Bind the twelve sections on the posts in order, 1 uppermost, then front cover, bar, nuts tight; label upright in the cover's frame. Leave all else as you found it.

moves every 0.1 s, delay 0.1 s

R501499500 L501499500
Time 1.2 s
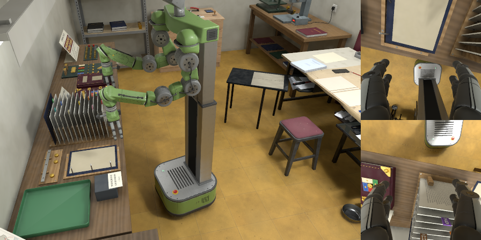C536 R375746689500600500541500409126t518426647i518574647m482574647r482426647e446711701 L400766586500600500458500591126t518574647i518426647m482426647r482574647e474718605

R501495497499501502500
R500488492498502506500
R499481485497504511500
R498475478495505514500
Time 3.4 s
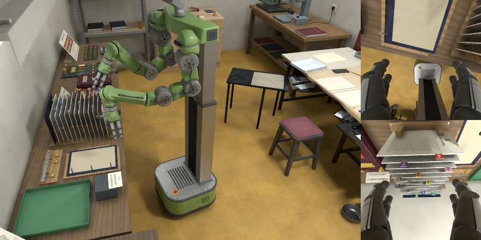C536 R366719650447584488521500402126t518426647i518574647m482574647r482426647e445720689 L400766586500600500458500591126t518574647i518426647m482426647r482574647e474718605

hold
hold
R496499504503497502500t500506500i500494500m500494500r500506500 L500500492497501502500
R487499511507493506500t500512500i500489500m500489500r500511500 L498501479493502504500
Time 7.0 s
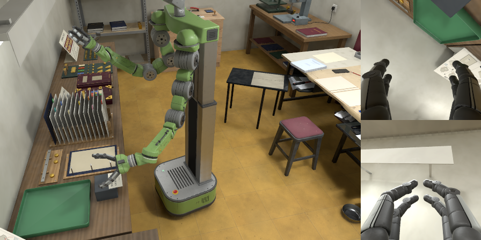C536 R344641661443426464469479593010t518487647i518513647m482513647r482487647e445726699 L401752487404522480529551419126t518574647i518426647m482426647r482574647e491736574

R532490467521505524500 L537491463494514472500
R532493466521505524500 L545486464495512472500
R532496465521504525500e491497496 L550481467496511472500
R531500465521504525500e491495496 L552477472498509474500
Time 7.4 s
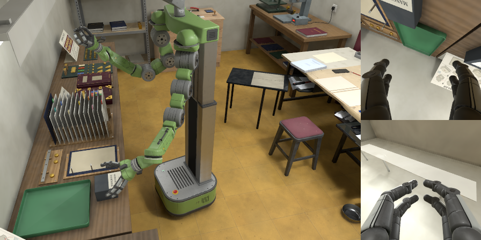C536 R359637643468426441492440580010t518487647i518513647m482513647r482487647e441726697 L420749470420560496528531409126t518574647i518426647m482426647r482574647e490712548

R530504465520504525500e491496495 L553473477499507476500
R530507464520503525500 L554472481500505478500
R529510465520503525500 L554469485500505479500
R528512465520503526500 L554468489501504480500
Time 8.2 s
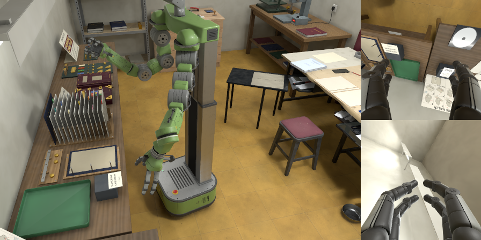C536 R381648614502458409548421538010t518487647i518513647m482513647r482487647e436723693 L462728458460592504529516406126t518574647i518426647m482426647r482574647e497679532

R518524473521501526500 L516489503501501494500
R515525475521501525500 L506494503
R513526477521501525500 Le499487499
R510526479520501525500 L500499503
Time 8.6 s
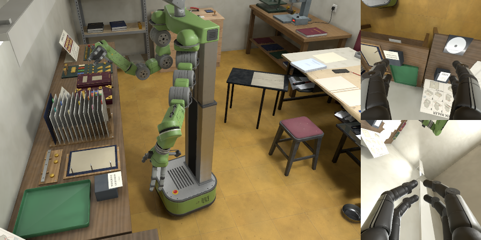C536 R388661600511493401578439513010t518487647i518513647m482513647r482487647e432718687 L468724458467594505529515406126t518574647i518426647m482426647r482574647e498674531

R508523483520501523500
R506520488518501521500
R504515492515501517500
R502512495512501513500
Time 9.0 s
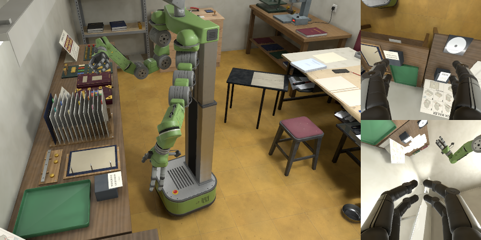C536 R390671594507521403593464499010t518487647i518513647m482513647r482487647e431714682 L468724458467594505529515406126t518574647i518426647m482426647r482574647e498674531

R500506498507501508500
R500502501
hold
R501499502500500500500
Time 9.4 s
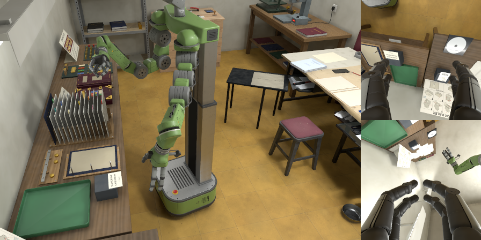C536 R390673593505528404596471496010t518487647i518513647m482513647r482487647e430713681 L468724458467594505529515406126t518574647i518426647m482426647r482574647e498674531

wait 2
R501499502
R501499503
R501498503
hold
R501499502
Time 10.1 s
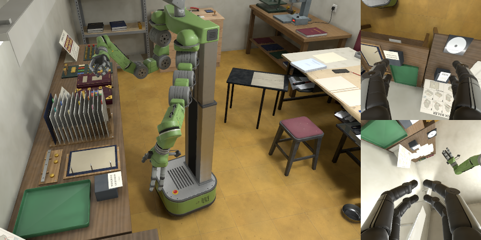C536 R390673593505528404596471496010t518487647i518513647m482513647r482487647e430713681 L468724458467594505529515406126t518574647i518426647m482426647r482574647e498674531

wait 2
B501497499
B505490498
B510479495
L497497506500500500500 B515468492
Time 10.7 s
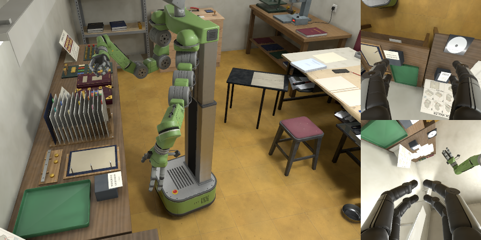C536 R389673594504528404596471496010t518487647i518513647m482513647r482487647e427713685 L466725459467594506529516406126t518574647i518426647m482426647r482574647e493674534

B519458489
B522449488
B525443486
B527439485
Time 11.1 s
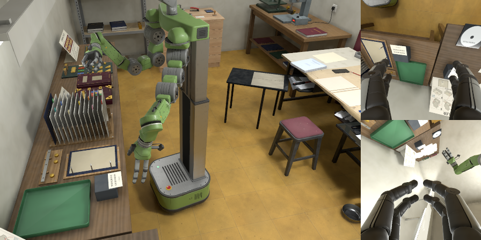C536 R370673612501528404595470493010t518487647i518513647m482513647r482487647e411713702 L443724474467594507526516405126t518574647i518426647m482426647r482574647e472674549

L504499503 B527438485
B526440486
B525443486
B524447486
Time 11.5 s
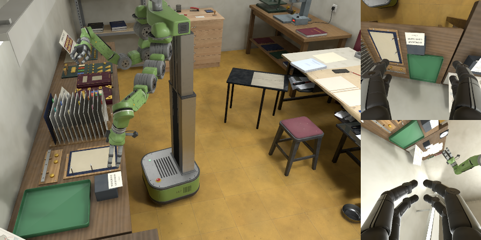C536 R350673634498528404595470489010t518487647i518513647m482513647r482487647e397713719 L417724494468594508522516404126t518574647i518426647m482426647r482574647e453673564

B521454488
B517463491
B512473494
B507484496
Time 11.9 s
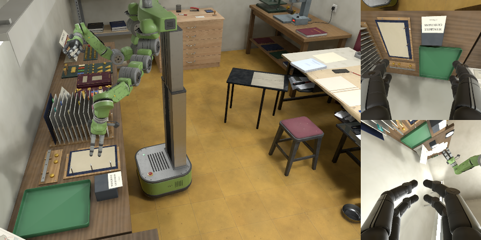C536 R332673655495528404594470486010t518487647i518513647m482513647r482487647e383713737 L395724512468594509519515403126t518574647i518426647m482426647r482574647e434673580

hold
hold
hold
hold
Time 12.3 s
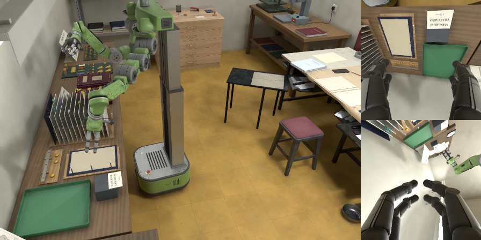C536 R330673658494528404595471486010t518487647i518513647m482513647r482487647e380713741 L392724514468594509518516403126t518574647i518426647m482426647r482574647e430673584

hold
hold
hold
hold
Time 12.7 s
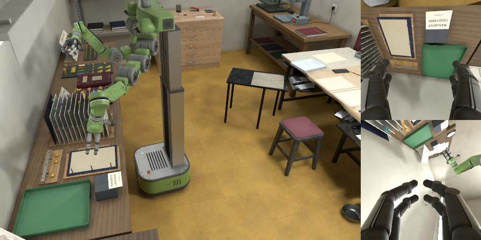C536 R330673658494528404594470485010t518487647i518513647m482513647r482487647e380713741 L391724514468594509518516403126t518574647i518426647m482426647r482574647e429673584

hold
hold
hold
R500502502 L500501503
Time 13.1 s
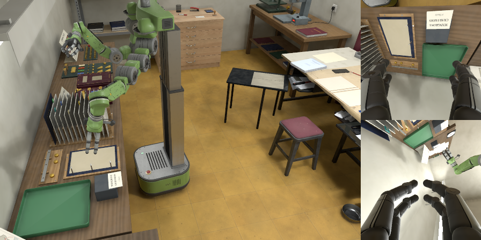C536 R330673658494528404594471485010t518487647i518513647m482513647r482487647e380713741 L391724514468594509518516403126t518574647i518426647m482426647r482574647e430673584

R499509504e499509499 L499507504e499508500
R500516504e499517499 L500515504e499516500
R500523502e500522499 L501522503e500522500
R501525500e501523500 L501524502e500523500
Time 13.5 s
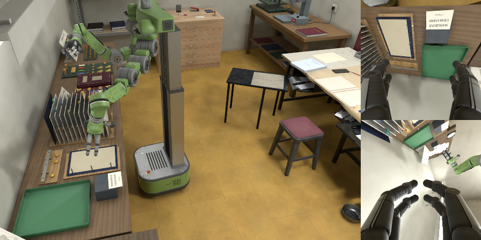C536 R330677658494528404594471485010t518487647i518513647m482513647r482487647e380717741 L391728515468594509518516403126t518574647i518426647m482426647r482574647e429677584

R502525500e501524500 L502525502e500523500
R502522501e500522499 L502522503e500522500
R501520502e499520499 L501519503e499520500
R500519503e499520499 L501518503e499519499
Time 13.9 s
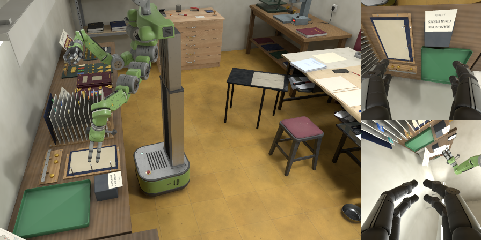C536 R330688657494528404594471485010t518487647i518513647m482513647r482487647e381729741 L391740514468594509518516403126t518574647i518426647m482426647r482574647e430689584

R500520503e499521499 L501519503e499520499
R501521502e499522499 L501520503e500521500
R501520501e499521499 L501520503e499520500
R501518501e499518499 L501517502e499518499
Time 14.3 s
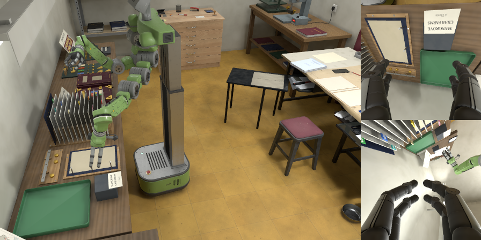C536 R330697658494528404594471485010t518487647i518513647m482513647r482487647e381738741 L391749515468594509518516403126t518574647i518426647m482426647r482574647e430698584

R501516502e498517498 L501515502e499517499
R501511502e497514498 L501510503e499513499
L501503503e499506500
hold
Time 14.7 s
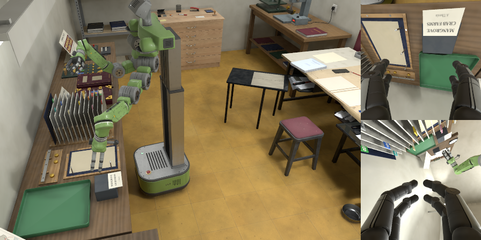C536 R330703658494528404594471485010t518487647i518513647m482513647r482487647e380743741 L391754514468594509518516403126t518574647i518426647m482426647r482574647e429703584

hold
hold
hold
R498503509503497502500
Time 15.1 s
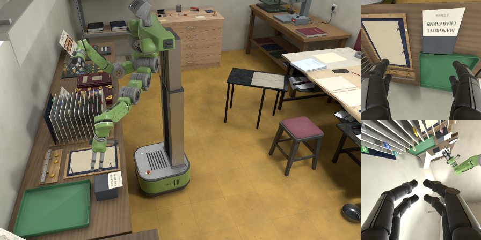C536 R330703658494528404594471485010t518487647i518513647m482513647r482487647e380743741 L391754514468594509518516403126t518574647i518426647m482426647r482574647e429703584

R494507516507494505500
R490511524510490507500
R488517528513488508500
R487524531515487510500
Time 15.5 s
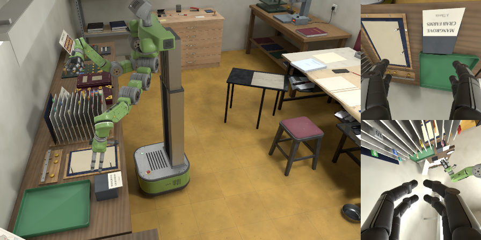C536 R327707665501538407597479493010t518487647i518513647m482513647r482487647e376740742 L391754514468594509518516403126t518574647i518426647m482426647r482574647e429703584

R487532532516486510500
R488541532516486510500
R488548531515487510500
R490553526513489509500
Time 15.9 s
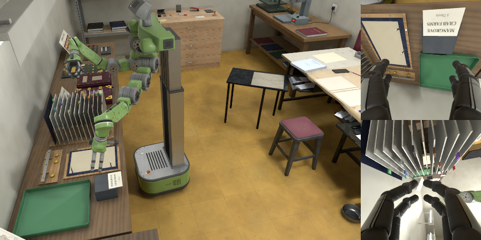C536 R322722678511558419599493509010t518487647i518513647m482513647r482487647e371736745 L391754514468594509518516403126t518574647i518426647m482426647r482574647e430703584

R492554521511491507500
R495551514508494504500
R497546508505496503500
R500536503
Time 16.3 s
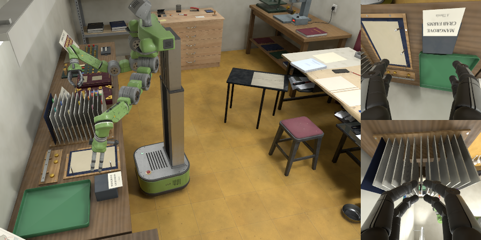C536 R318747685515570430598500521010t518487647i518513647m482513647r482487647e373743747 L391754514468594509518516403126t518574647i518426647m482426647r482574647e430703584

R501525501
R501513501
R501504501
hold
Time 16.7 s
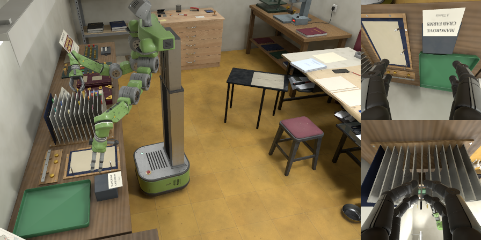C536 R319754685515570430598500521010t518487647i518513647m482513647r482487647e375747747 L391754514468594509518516403126t518574647i518426647m482426647r482574647e430703584

hold
R502499494501500500500
R504500487
R505500485
R505499488
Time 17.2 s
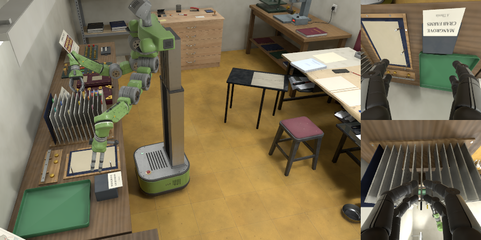C536 R319754683515571431598500521010t518487647i518513647m482513647r482487647e374747746 L391754515468594509518516403126t518574647i518426647m482426647r482574647e430703584

R504499493
R502499498500500500500 L501498503
hold
hold
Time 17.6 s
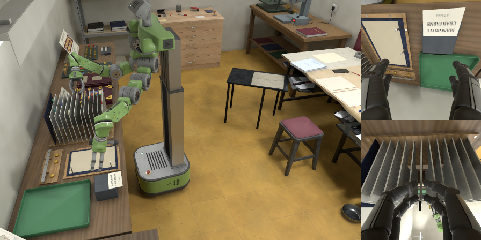C536 R320754679515571431598500521010t518487647i518513647m482513647r482487647e375747744 L391754515468594509518516403126t518574647i518426647m482426647r482574647e430703584

hold
hold
R500500502
hold
hold
Rr500499500
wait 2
Rt500506500i500495500m500494500r500505500
hold
